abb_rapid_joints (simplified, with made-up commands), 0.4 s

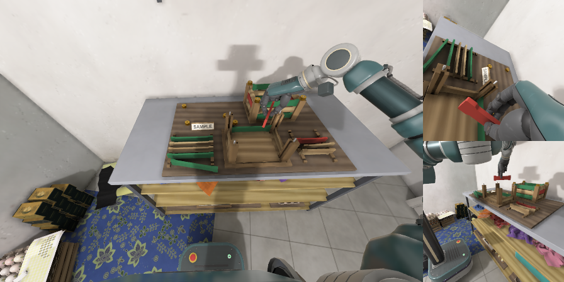R joints 85 66 -71 96 111 -70 -35, 537 -247 1015, 3 5 -100, 45 89 6, 3, tips 15 38 124, 23 56 125, 7 55 125, -10 42 56, -22 42 51. Torso joints 640. Base. Camera 129 -30 1358, 63 0 -77, -2 -100 -2
MoveAbsJ [84.7,66.2,-71.3,96.2,110.6,-70.3,-35.0], v10, fine, tool0;
g_MoveTo 3.2;
Set_thumb [15.1,37.6,124.0];
Set_index [23.4,56.2,125.1];
Set_middle [6.5,55.4,125.4];
Set_ring [-10.5,42.3,56.4];
Set_little [-22.0,41.9,51.1];
Set_torso [639.9];
Set_base [0.0,0.0,0.0];

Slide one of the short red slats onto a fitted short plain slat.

MoveAbsJ [85.3,55.2,-73.1,96.4,115.1,-73.0,-42.9], v300, fine, tool0;
g_MoveTo 0.5;
Set_thumb [16.0,50.8,119.1];
Set_index [22.3,50.9,123.5];
Set_middle [5.9,48.0,121.7];
Set_ring [-10.3,42.1,56.5];
Set_little [-21.2,41.2,51.5];
Set_torso [638.4];
Set_base [0.2,0.0,0.0];
